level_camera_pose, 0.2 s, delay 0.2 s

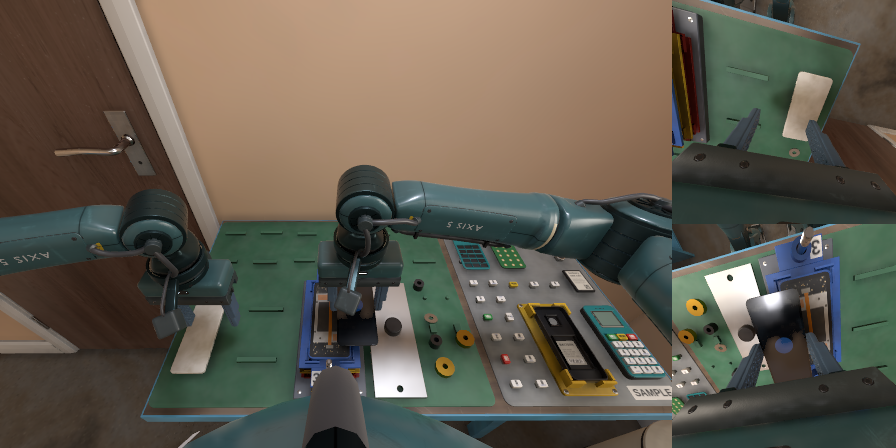R 32 410 256, 0 100 0, -100 0 -1, 60. L -202 431 240, 0 100 0, -100 0 0, 65. Base. Head 0 43. Camera 502, 0 68 73, 100 0 0
R508602314500600500400500499060 L449608310500600500400500500065 B500500500 E500500

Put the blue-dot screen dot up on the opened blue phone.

R498605312500600500400500500055 L440614310500600500400500500065
